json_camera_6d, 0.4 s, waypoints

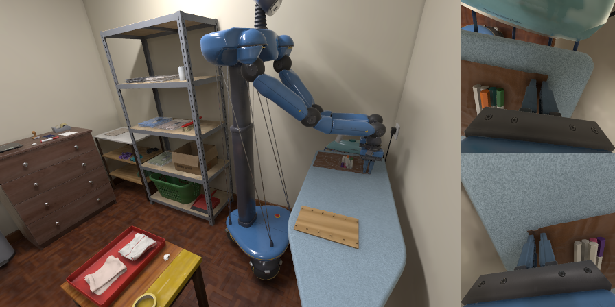R 722 90 1086, 7 91 41, -86 -15 48, 12. L 801 25 1215, 7 91 41, 87 15 -48, 11. Base. Camera 1476, -8 -91 -41
{"right": {"position": [0.722, 0.090, 1.086], "rotation": [-0.496, 0.390, -0.775, -0.865, -0.147, 0.480], "gripper": 0.012}, "left": {"position": [0.801, 0.025, 1.215], "rotation": [0.495, -0.391, 0.776, 0.866, 0.152, -0.476], "gripper": 0.011}, "base": [0.000, 0.000, 0.000]}

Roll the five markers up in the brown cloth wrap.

{"right": {"position": [0.716, 0.093, 1.091], "rotation": [-0.496, 0.389, -0.776, -0.866, -0.158, 0.475], "gripper": 0.004}, "left": {"position": [0.795, 0.028, 1.220], "rotation": [0.494, -0.396, 0.774, 0.867, 0.158, -0.473], "gripper": 0.004}, "base": [0.000, 0.000, 0.000]}
